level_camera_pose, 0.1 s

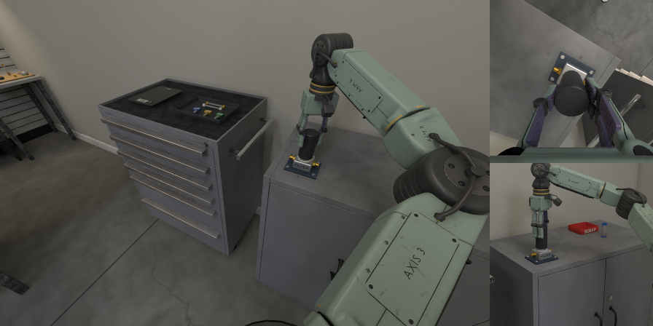R 203 340 532, 0 100 0, -100 0 0, 46. Camera 458, 0 64 77, 100 0 0
R551585383500600500400500500046

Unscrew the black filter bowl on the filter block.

R551585383500600500400500491037
